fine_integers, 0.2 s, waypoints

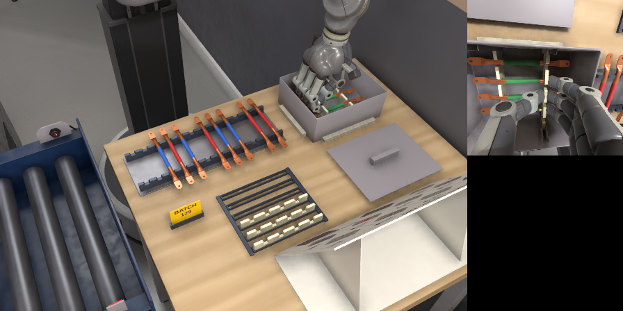R 517 261 896, -1 -12 -99, -2 -99 12, 0, tips 0 -12 175, 30 12 177, 0 12 177, -30 12 178. Base. Camera 1222 -352 1714, -58 30 -75, 47 88 -1
51661,26127,89632,30220,-340,-74,40,0,-1214,17483,3034,1150,17750,0,1156,17730,-3034,1155,17769,0,0,0

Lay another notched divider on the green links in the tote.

51713,26133,89572,30235,-349,-60,22,0,-416,17134,3034,702,17602,0,709,17583,-3034,606,17570,16,0,-1
